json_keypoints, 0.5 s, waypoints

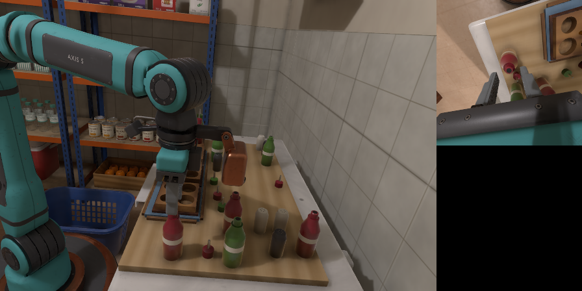R 531 -209 155, 0 0 -100, 0 100 0, 40. Camera 603 -657 472, 0 92 -39, 99 4 9
{"arm": {"points": [531.6, -209.8, 275.5, 531.2, -239.4, 155.4, 531.2, -179.3, 155.6]}}

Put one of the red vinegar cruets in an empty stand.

{"arm": {"points": [531.6, -208.6, 251.8, 531.1, -238.1, 131.7, 531.2, -178.1, 131.9]}}
